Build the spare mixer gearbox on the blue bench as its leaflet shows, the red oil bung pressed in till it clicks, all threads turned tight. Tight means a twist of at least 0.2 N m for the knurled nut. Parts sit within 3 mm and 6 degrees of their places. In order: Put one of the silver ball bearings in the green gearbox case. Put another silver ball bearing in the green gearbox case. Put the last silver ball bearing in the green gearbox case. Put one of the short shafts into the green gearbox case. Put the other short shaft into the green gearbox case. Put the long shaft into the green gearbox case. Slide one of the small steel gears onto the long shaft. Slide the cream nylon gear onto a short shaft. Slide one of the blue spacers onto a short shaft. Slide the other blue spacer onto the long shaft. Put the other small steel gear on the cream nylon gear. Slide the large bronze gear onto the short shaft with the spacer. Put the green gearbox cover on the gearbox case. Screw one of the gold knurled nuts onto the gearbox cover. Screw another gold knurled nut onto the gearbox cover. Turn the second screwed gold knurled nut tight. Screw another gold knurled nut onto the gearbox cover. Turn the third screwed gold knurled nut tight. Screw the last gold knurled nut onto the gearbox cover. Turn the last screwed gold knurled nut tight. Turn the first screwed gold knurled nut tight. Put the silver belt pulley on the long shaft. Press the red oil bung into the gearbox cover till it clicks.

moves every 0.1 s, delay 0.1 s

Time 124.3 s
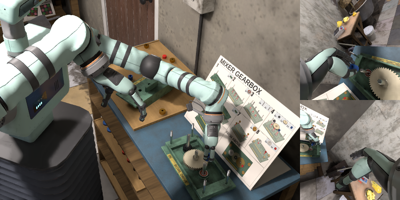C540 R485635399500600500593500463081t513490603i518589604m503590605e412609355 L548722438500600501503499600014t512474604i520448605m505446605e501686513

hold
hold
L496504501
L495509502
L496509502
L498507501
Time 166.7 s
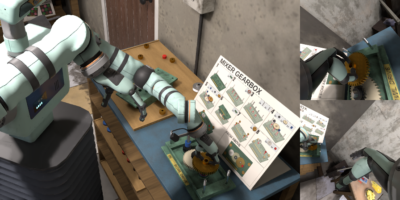C540 R486635399500600500593500463081t513490603i518589604m503590605e412609355 L549733438500600501415499553009t515476591i515447593m505462553e494699516

hold
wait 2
L498496501
hold
L499496501
hold
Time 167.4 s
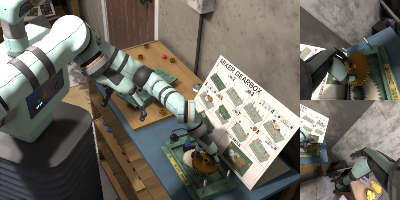C540 R486635399500600500593500463081t513490603i518589604m503590605e412609355 L549733438500600501415499553009t515476591i515447592m505462553e494700516

hold
L498502501
L498507501
L498508501
L499507501
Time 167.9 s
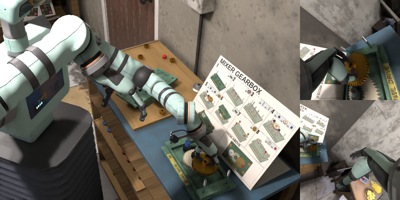C540 R486635399500600500593500463081t513490603i518589604m503590605e412609355 L549735439500600501415499553009t515476591i515447592m505462553e493700516

L499505501
L499502501
L499499501
hold
hold
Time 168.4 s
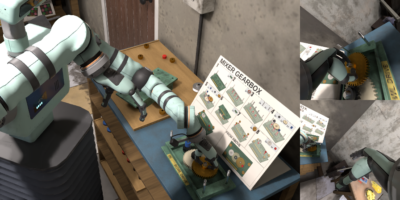C540 R486635399500600500593500463081t513490603i518589604m503590605e412609355 L549739439500600501415499553009t515476591i515447592m505462553e493702516

L498498501t500490496i502511494
Lt500501500i500501500
Li500499500
Lt500502500i500498500
Lt500502499i500498499
Lt500503500i500498500
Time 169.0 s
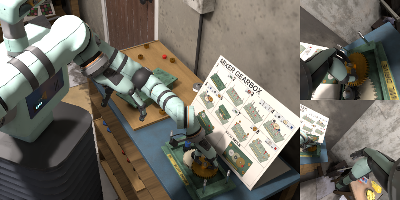C540 R485635399500600500593500463081t513490603i518589604m503590605e412609355 L548739439500600501415500553012t515478592i514445593m505462553e493702516

Lt499508499i499491499m500501504
L499499500t499506499m500500505
Li499494499m500500505
Lm500500505
L499492501t499500500m500500504
